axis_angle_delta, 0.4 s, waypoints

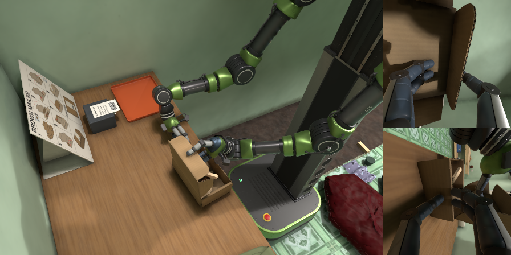R 567 -109 59, -8 94 -32, -3 32 95, 13, tips 0 -16 145, 12 15 146, -12 15 146. L 617 11 183, 99 7 15, -15 -1 99, 38, tips 0 22 144, 12 -33 147, -12 -34 147. Base. Camera 915 514 1019, -34 -56 -76, -88 46 5

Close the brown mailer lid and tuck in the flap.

right position: 0.0 0.0 -0.8; rotation: -0.87 0.45 -0.18 0.9; gripper: 0.0; thumb: 0.0 -0.1 -0.1; index: 0.0 -1.9 -0.7; middle: 0.0 -1.7 -0.7
left position: -4.1 -0.2 3.8; rotation: -0.14 0.98 0.15 12.8; gripper: 1.8; thumb: 0.0 -1.1 -0.3; index: 0.0 1.5 -0.3; middle: 0.0 1.4 -0.3
base: 0.0 0.0 0.0
